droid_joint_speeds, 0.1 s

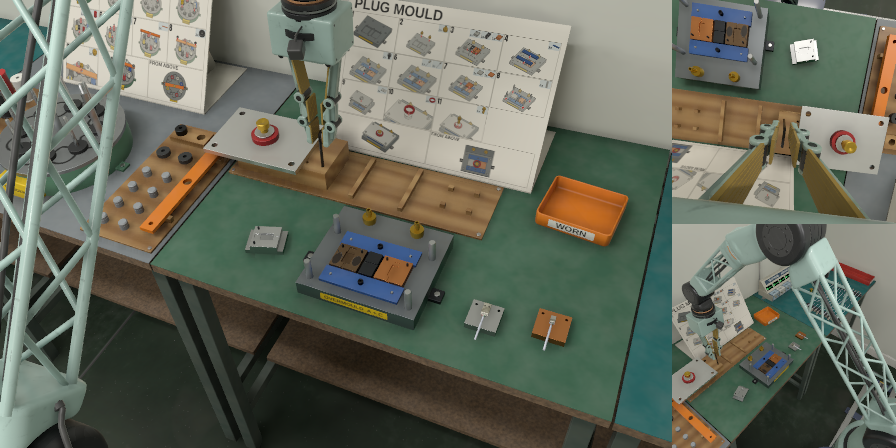R joints -5 37 99 1 48 4, 791 64 905, -7 0 -100, -1 100 0, 20. Torso joints 34. Base. Camera -55 -458 1672, 60 36 -72, 44 -90 -9

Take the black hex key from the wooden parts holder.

[0.02, 0.04, -0.04, 0.04, 0.04, -0.08, 1.00, 0.000, 0.000, 0.000, 0.00]
